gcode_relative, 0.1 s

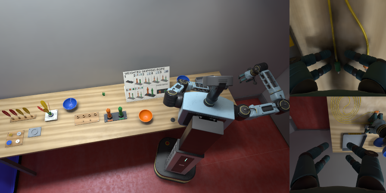R 492 -346 322, 24 10 -97, -39 92 0, 42, tips 19 -29 131, 19 29 131, -19 29 131, -19 -29 131. L 412 -118 -1, 1 -4 -100, -96 -28 0, 26, tips 19 21 110, 19 -21 109, -19 -21 109, -19 21 109. Base. Camera -651 310 1541, 54 8 -84, 21 -98 4

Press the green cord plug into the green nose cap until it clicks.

T1 G91 G1 X0.0 Y0.0 Z0.0 A0.0 B0.0 C0.0 S41.7
T2 G91 G1 X-0.4 Y0.1 Z-1.5 A0.0 B0.0 C0.0 S25.3
